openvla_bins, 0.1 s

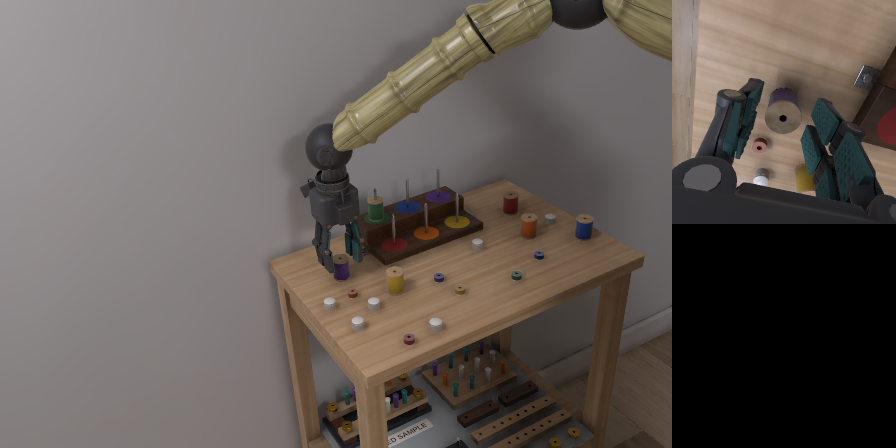R 7 61 1335, 9 86 50, 88 -30 37, 50. Base. Camera 776, -8 -86 -50

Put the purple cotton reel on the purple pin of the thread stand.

128 129 129 128 128 128 113 128 128 128
